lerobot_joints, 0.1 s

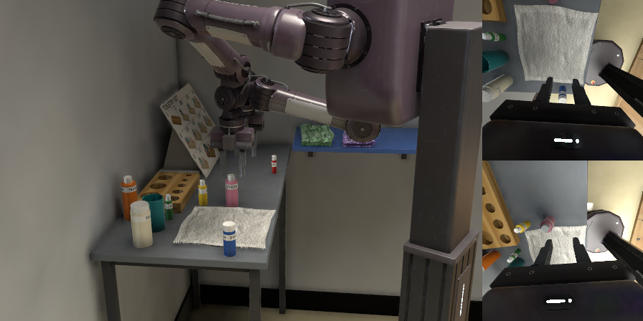R joints 21 0 -26 90 25 -111 63, 515 -83 183, 0 -1 -100, -88 -47 0, 40. L joints 103 18 -125 103 -57 5 111, 432 74 182, 0 -1 -100, -88 -47 0, 38. Torso joints 866. Base. Camera -469 1138 688, 60 -73 -32, -78 -63 -2
{"right_j1.pos": 21.1, "right_j2.pos": -0.4, "right_j3.pos": -26.4, "right_j4.pos": 89.8, "right_j5.pos": 25.2, "right_j6.pos": -110.6, "right_j7.pos": 63.2, "right_grip.pos": 37, "left_j1.pos": 102.7, "left_j2.pos": 18.3, "left_j3.pos": -125.0, "left_j4.pos": 103.2, "left_j5.pos": -57.2, "left_j6.pos": 4.5, "left_j7.pos": 110.8, "left_grip.pos": 35, "t1.pos": 866.3, "forward.pos": 0.0, "left.pos": 0.0, "turn_left.pos": 0.0}

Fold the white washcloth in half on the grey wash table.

{"right_j1.pos": 21.0, "right_j2.pos": -0.4, "right_j3.pos": -26.1, "right_j4.pos": 89.7, "right_j5.pos": 25.1, "right_j6.pos": -110.5, "right_j7.pos": 62.9, "right_grip.pos": 37, "left_j1.pos": 102.6, "left_j2.pos": 17.9, "left_j3.pos": -124.9, "left_j4.pos": 102.8, "left_j5.pos": -57.3, "left_j6.pos": 4.7, "left_j7.pos": 110.9, "left_grip.pos": 35, "t1.pos": 866.3, "forward.pos": -8.4, "left.pos": 26.5, "turn_left.pos": 1.5}
